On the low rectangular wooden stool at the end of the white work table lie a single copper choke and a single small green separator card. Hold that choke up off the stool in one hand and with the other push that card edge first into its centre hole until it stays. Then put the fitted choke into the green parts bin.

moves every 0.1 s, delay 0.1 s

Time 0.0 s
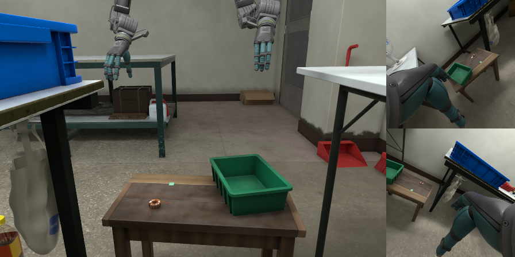C517 R431528511504600496474498403096t515488623i521606624m504606625r487607622e403469621 L557519491499600500525500597096t515512623i521394624m504394625r487393622e567466603

hold
Lm500502500
Li498500500m500519499r500511501
Li496500500m500544485r500542494
Li495500500m502555462r502563467
Lm502541456r503551448
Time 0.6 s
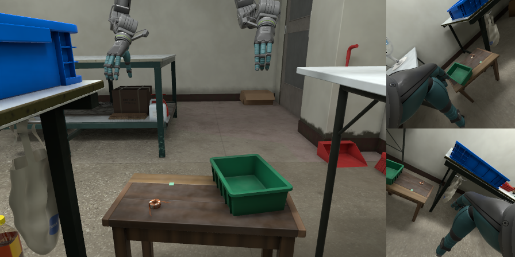C517 R431528511504600496474498403096t515488623i521606624m504606625r487607622e403469621 L557519491499600500525500597086t515512623i518395624m504428617r487423620e567466603

Li498500500m502518469r503524456
Lr501504478
Lm500501494r500501493
Lm500500495r500499496
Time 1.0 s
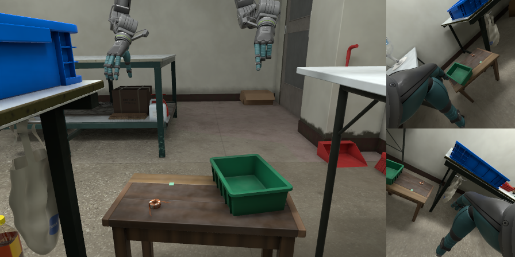C517 R431528511504600496474498403096t515488623i521606624m504606625r487607622e403469621 L557519491499600500525500597071t515512623i516395624m506457579r490461570e567466603

Rm500498500 Lr500499497
Ri498500500m500481499r500489501
Ri496500500m500456485r500458494
Ri495500500m502445462r502437467
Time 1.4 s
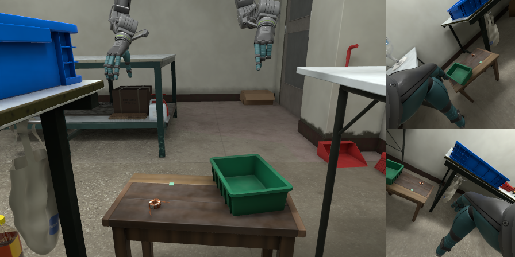C517 R431528511504600496474498403096t515488623i520606624m504594625r487600622e403469621 L557519491499600500525500597072t515512623i516395624m506456574r490460566e567466603

Rm502459456r503449447
Ri498500500m502482469r502478457
Rr501496479
Rm500499494r500499493
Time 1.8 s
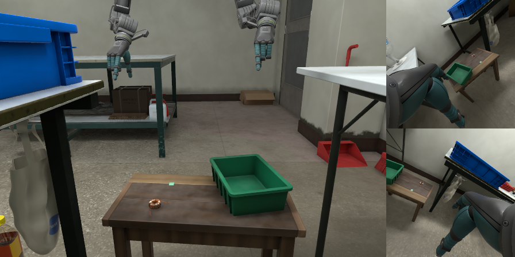C517 R431528511504600496474498403071t515488623i516604624m506544580r490540572e403469621 L557519491499600500525500597072t515512623i516395624m506456574r490460566e567466603

Rm500500495r500500495
B505500499
B516500496
B531500492
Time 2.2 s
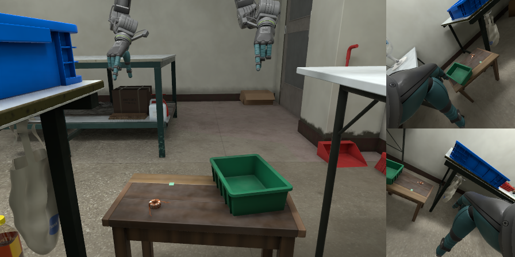C517 R431528510504600497474498404072t515488623i516605624m506544574r490540566e403469620 L557519490499600500525500597072t515512623i516395624m506456574r490460566e567466602

B545501489
B554501487
B557501486
B555502486
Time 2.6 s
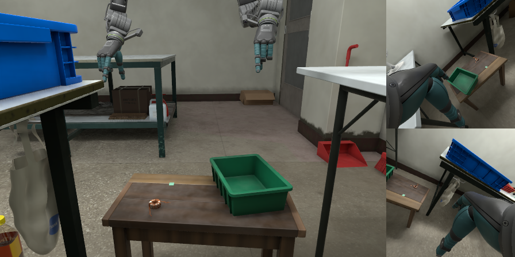C517 R426528491504600496471497404072t515488623i516605624m506544574r490540566e403469605 L552519467499600500528500596072t515512623i516395624m506456574r490460566e566466583

B548502488
B536502491
B521502495
hold
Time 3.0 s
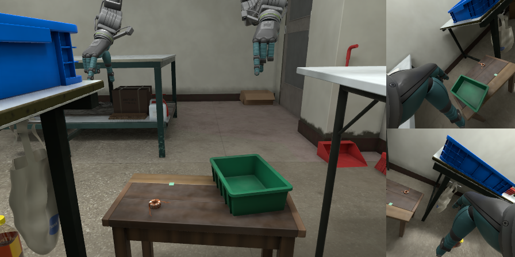C517 R422527473504600496467497406072t515488623i516605624m506544574r490540566e402469587 L547519445499600500532500595072t515512623i516395624m506456574r490460566e564466558

hold
hold
hold
hold
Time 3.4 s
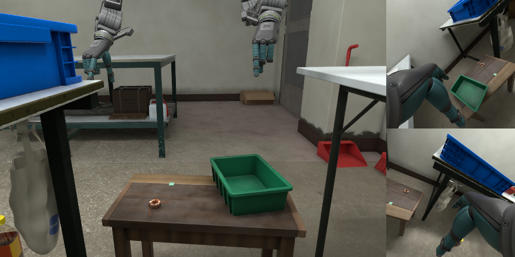C517 R422528475504600496467498406072t515488623i516605624m506544574r490540566e402469586 L547519446499600500532500595072t515512623i516395624m506456574r490460566e564466557

hold
hold
hold
hold
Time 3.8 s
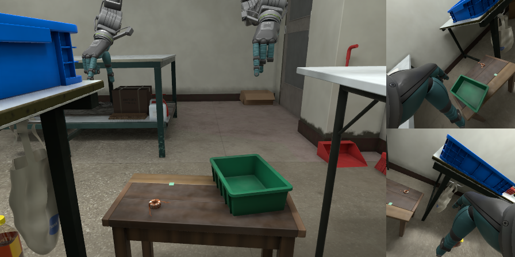C517 R422528474504600496467498406072t515488623i516605624m506544574r490540566e402469586 L547519446499600500532500595072t515512623i516395624m506456574r490460566e564466557

R499497499500500499500t500503501i500497501 L497498499500502500500t500497501i500503501
R497493498499499498500t500512501i500489501 L493497499500504500500t500488501i500511501
R495486497499499496500i500489501 L488495498500507500500i500511501
R493482496499499495500t500513500i500487500 L483493497500510500500t500488500i500513497
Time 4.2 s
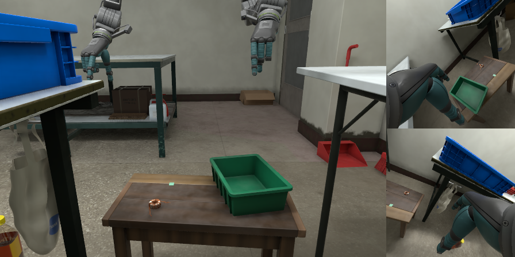C517 R422526473506600495468497405060t515495625i516597625m506544574r490540566e401468586 L545518445499600500536500593060t515505625i516403625m506456574r490460566e565466556

R493479495499499494500t500511500i500487500 L480491497500511500500t500491496i500513489
R492478494498499493500t500513500i500487500 L479490496499512501500t500489489i500514483
R492478494498498493500t500503500i500498500 L478490497499512501500t501488483i501511486
R492478495499498493500t500512500i500490500m500500499r500500499 L479490497500512500500t501491486i501510493
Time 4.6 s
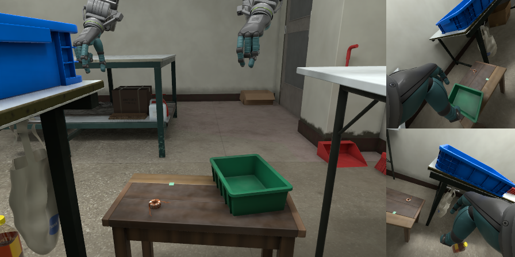C517 R419516471516599493469498405038t515510624i516582625m506544574r490540566e397467586 L537514444499600499551501586036t516490618i516421611m506456574r490460566e565465552

R492478495499499493500t500504500i500495500m501500500r501500500 L479490496500512500500t501488492i501510499
R492478494498499493500m500500501r501500500 L479490496500512501500t501490497i501505500
R493479494498498493500t500502500i500496500m500500501r500500501 L479491497500512501500t500495499i500500499
R493479495498498494500t501516497i501483497m500500498r499500498 L479491497500512500500t500497499i501505498m500500499r500500499
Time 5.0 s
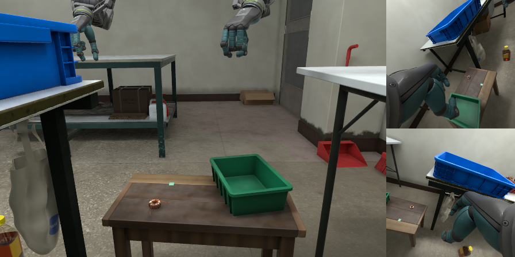C517 R416507469526596491471499404030t515515624i516577625m506544574r491540566e391465585 L527510442498600500565501576018t517477606i517430608m506457574r490460566e565463547

R492478495499499493500t500501500i500501500m500500499r499500500 L479490496500512500500t500501500i500502500m500500501r500500499
R492478494499499493500 L479490496500512500500t500498500m500500501r499500500
R492478494498499493500i499510501m500500501 L479490496499512501500t500496499i500504499m500500499r500500499
R493478495498498493500m500500501 L479491497500512501500t501488496i502512495m500500497r500500497
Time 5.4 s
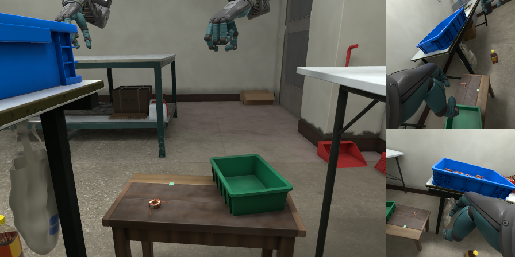C517 R413497466535593490473500404027t515518624i516575625m506544573r490540566e387463583 L518506440498600499578502562016t517476606i517432608m506457575r490460566e563461540

R492479495499498494500 L480491497500511500500t500498499i500503499m500500499r501500500
R492479494499499494500 L479490496500512500500t500502502i499496502m500500502r500500502
R492478494498499493500 L479490496499512501500m500500502
R493478495498498493500 L479490496499512501500
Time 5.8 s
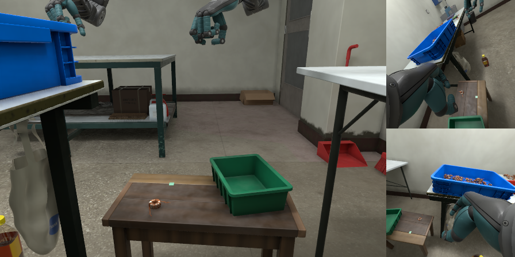C517 R410488464544589489475500403029t515516624i515577625m506544574r490540566e383461581 L509502439498600499588502547011t517472606i518435607m506457574r490460566e560458534

R493479495498498493500 L480491497500512500500t500501500
R493479494499499493500 L479490496500512500500i500499500
R492478494499499493500 L479490496500512500500e495487482
R492479495498499493500 L479490497500512500500e496485481
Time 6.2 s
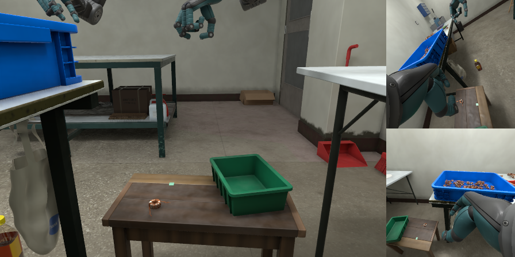C517 R408478461554583488477500403029t515516624i515577625m506544574r490540566e380459579 L500498437497600499595503531013t517473606i517433608m506457574r490460566e555454527

R493479495498499494500 L481491497500511500500e495485482
R494481495499498494500 L481492497500510501500e494485483
R494485496499499495500 L486494497500508501500e494488488
R497491497499500497500 L491496498500505500500
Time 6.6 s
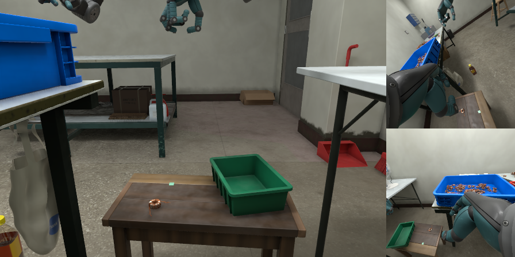C517 R405469459562578487479500402029t515516624i515577625m506544574r490540566e377458576 L492494436497600500599503515014t517473606i517432608m506457574r490460566e553447519

R499496499 L496499500500503500500
hold
hold
hold
R500501500
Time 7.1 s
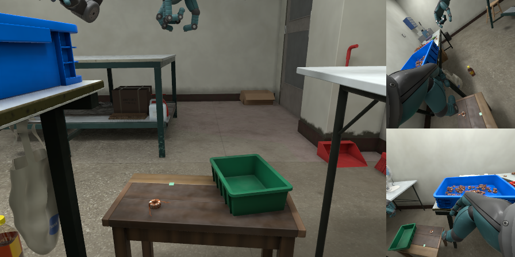C517 R404467458563577487479500402029t515516624i515577625m506544574r490540566e377457575 L490493435496600500599504511014t517473606i517432608m506457574r490460566e551445517

R500503500e497501500 L500503500e501504501
R501507500e497505500 L500507500e501507501
R500510500e499510500 L500510501e501511500
R500513500e500513500 L500513500e501514500
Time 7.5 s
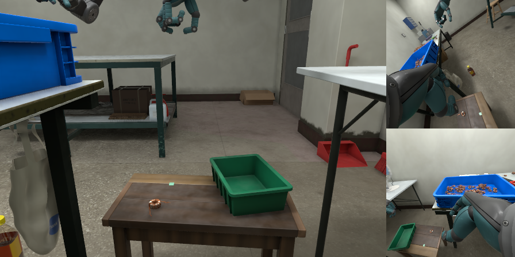C517 R404469458563577487479500402029t515516624i515577625m506544574r490540566e376458575 L490495435496600500599504512014t517473606i517432608m506457574r490460566e551447517

R500516500e500517500 L500516500e500517500
R500519500e500520500 L500519500e500520500
R500522500e500522500 L500522500e500522501
R500525501e501523501 L500525500e500523501
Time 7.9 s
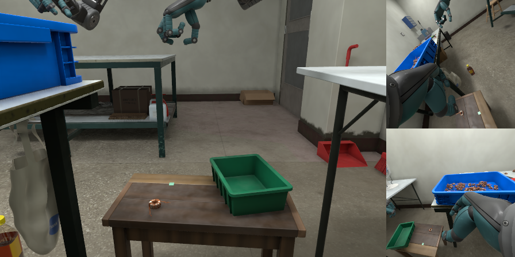C517 R404477458563577487479500402029t515516624i515577625m506544574r490540566e376465575 L490503435496600500599504511014t517473606i517432608m506457574r490460566e551454517

R500528501e501523502 L500527500e499523501
R500526500e501522501 L500526500e499522501
R500522500e500521500 L500522500e500521500
R500520499e500521499 L500520499e501521500
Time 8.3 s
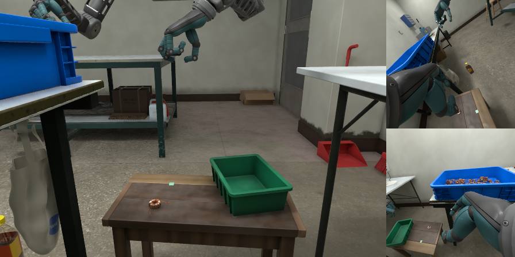C517 R404488459563577487479500402029t515516624i515577625m506544574r490540566e377475576 L490514436496600500599504511014t517473606i517432608m506457574r490460566e551464517

R500520500e500521499 L500520499e501522500
R500522500e500522500 L500522500e500522501
R500521500e500521500 L500521500e500522501
R500522500e500521500 L500521500e500522501
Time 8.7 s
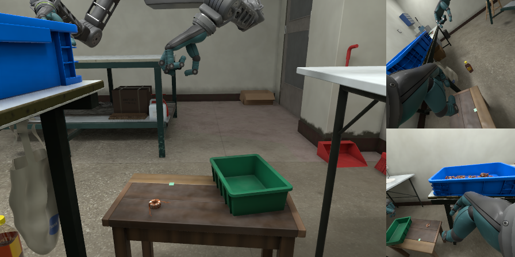C517 R404498458563577487479500402029t515516624i515577625m506544574r490540566e377484576 L490523435496600500599504512014t517473606i517432608m506457574r490460566e551473517

R500522500e500521500 L500522500e501522500
R500521500e500522500 L500521500e501522500
R500521500e500522499 L500522500e501522500
R500522500e501522500 L500522500e500522501
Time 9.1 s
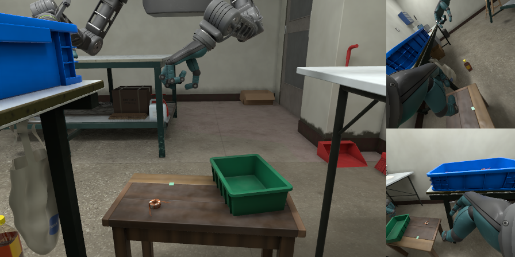C517 R404507458563577487479500402029t515516624i515577625m506544574r490540566e377494576 L490533435496600500599504512014t517473606i517432608m506457574r490460566e551482517

R500522500e500521500 L500522500e500522501
R500521500e500521500 L500520500e500522500
R500522500e500521500 L500521500e500522500
R500521500e500521500 L500521500e500521500
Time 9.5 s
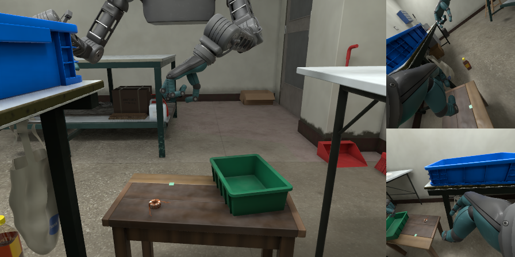C517 R404516458563577487479500402029t515516624i515577625m506544574r490540566e377503576 L490542435496600500599504512014t517473606i517432608m506457574r490460566e551492517

R500520500e500521500 L500521500e501521500
R500521500e500521500 L500521500e500522500
R500522500e500522500 L500522500e500522501
R500522500e500521500 L500522500e500522500
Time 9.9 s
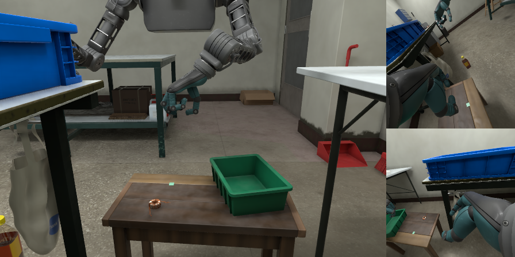C517 R404526458563577487479500402029t515516624i515577625m506544574r490540566e377512576 L490551435496600500599504512014t517473606i517432608m506457574r490460566e551501517

R500521500e500521500 L500522500e500521500
R500520500e500521499 L500520500e501521500
R500522500e501522500 L500521500e500522500
R500522500e500522500 L500522500e500522500
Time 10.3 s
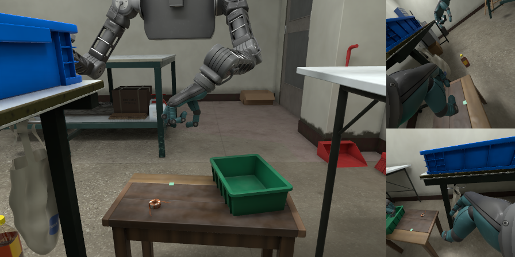C517 R404535458563577487479500402029t515516624i515577625m506544574r490540566e377521576 L490561436496600500599504511014t517473606i517432608m506457574r490460566e551510517

R500522500e500521500 L500522500e500522500
R500521500e500521500 L500522500e500521500
R500520500e500521500 L500520500e500521500
R500520500e500521500 L500520500e500521500
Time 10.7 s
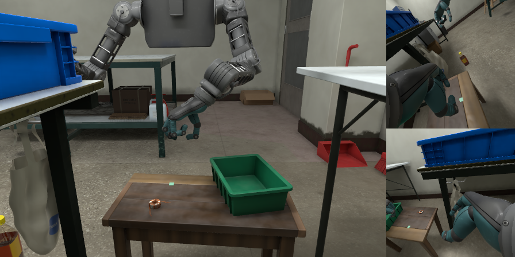C517 R404544458563577487479500402029t515516624i515577625m506544574r490540566e377531576 L490570436496600500599504511014t517473606i517432608m506457574r490460566e551519517

R500520500e500521500 L500520500e500521500
R500521500e500521500 L500521500e500521500
R500521500e500521500 L500521500e500521500
R500522500e500521500 L500521500e500521500
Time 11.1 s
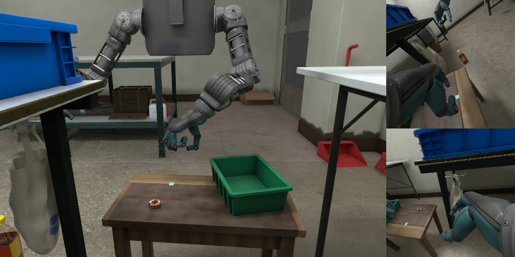C517 R404553458563577487479500402029t515516624i515577625m506544574r490540566e377540576 L490579435496600500599504512014t517473606i517432608m506457574r490460566e551529517

R500520500e500521499 L500520500e501521500
R500517500e499520499 L500517500e501521500
R500513500e498518498 L500513500e501519500
R500510500e499513499 L500510500e501513500
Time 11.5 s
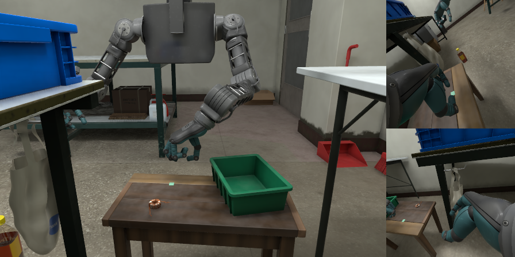C517 R404561458563577487479500402029t515516624i515577625m506544574r490540566e376549576 L490587436496600500599504512014t517473606i517432608m506457574r490460566e551538517

R500507500e500507500 L500507500e500507500
Re500503500 L500504499e500503500
hold
R500501500 L500501500
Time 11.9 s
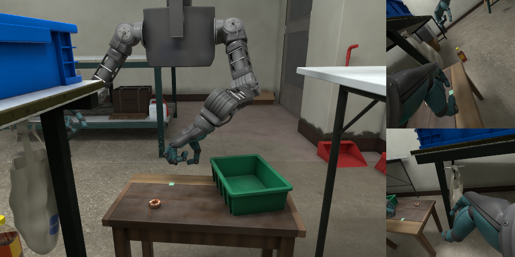C517 R404564458563577487479500402029t515516624i515577625m506544574r490540566e376553575 L490589435496600500599504512014t517473606i517432608m506457574r490460566e552542517

hold
hold
L498504498
L495508496
L491512492
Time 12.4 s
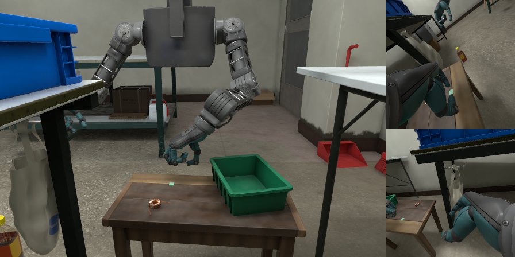C517 R404564458563577487479500402029t515516624i515577625m506544574r490540566e376553575 L490590435496600500599504511014t517473606i517432608m506457574r490460566e551541516

L489516489500501500500
L488516489
L489515490499501500500
L492512492
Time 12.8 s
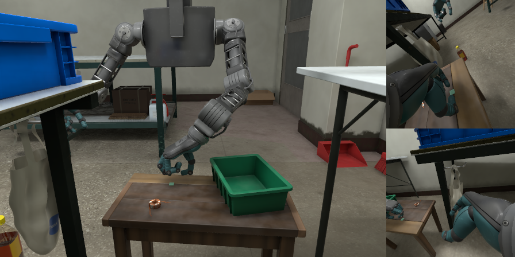C517 R404564458563577487479500402029t515516624i515577625m506544574r490540566e376553575 L485597431496600500599504510014t517473606i517432608m506457574r490460566e544537512

L494509495
L496508497
L498507499
L498505500
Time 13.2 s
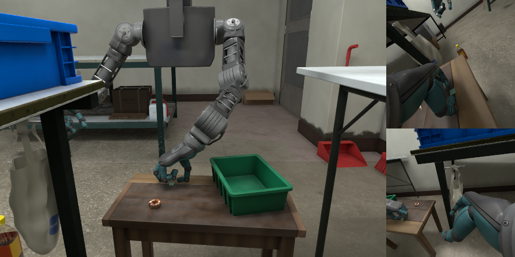C517 R404564458563577487479500402029t515516624i515577625m506544574r490540566e376553575 L483601429496600500599504510014t517473606i517432608m506457574r490460566e538533509

L499504500
hold
hold
hold
L501501500
